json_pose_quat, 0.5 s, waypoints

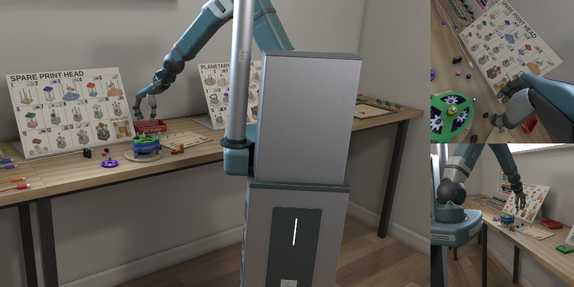R 319 492 121, -1 0 -100, 49 87 -1, 36, tips 15 21 124, 24 73 125, 7 72 125. Base. Camera -1191 221 558, 94 1 -33, 2 -100 4
{"arm": {"position": [0.319, 0.492, 0.121], "rotation": [0.002, -0.255, -0.967, 0.002], "gripper": 0.036, "thumb": [0.015, 0.021, 0.124], "index": [0.024, 0.073, 0.125], "middle": [0.007, 0.072, 0.125]}, "base": [0.000, 0.000, 0.000]}

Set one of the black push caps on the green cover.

{"arm": {"position": [0.351, 0.497, 0.075], "rotation": [0.002, -0.276, -0.961, 0.000], "gripper": 0.022, "thumb": [0.015, 0.026, 0.124], "index": [0.023, 0.066, 0.125], "middle": [0.007, 0.067, 0.125]}}
